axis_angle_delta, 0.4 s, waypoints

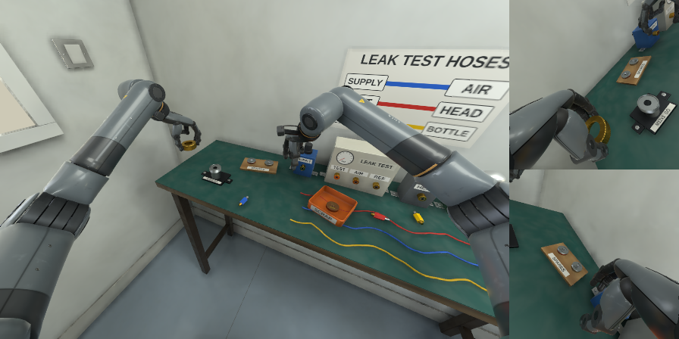R 642 -110 93, -1 1 -100, 100 10 -1, 53, tips 16 12 123, 27 81 124, 6 82 125, -13 40 67. L 714 268 114, 1 -1 -100, -79 62 -1, 46, tips 17 -14 124, 26 -76 125, 6 -76 125, -14 -43 57. Base. Head 2 36. Camera 138 2 417, 81 2 -59, 3 -100 0

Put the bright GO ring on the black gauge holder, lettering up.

right position: 6.8 5.9 -1.0; rotation: 0.01 -0.79 -0.61 1.2; gripper: 5.3; thumb: 0.0 0.0 0.0; index: 0.0 0.0 0.0; ring: 0.0 0.0 0.0
left position: -0.1 0.1 0.1; rotation: 0.12 0.03 0.99 0.6; gripper: 3.1; thumb: 0.2 -2.5 -0.4; index: -0.1 1.1 -0.2; middle: 0.0 1.2 -0.3; ring: 0.0 0.1 0.0
base: 0.0 0.0 0.0
head: 0.0 -0.2
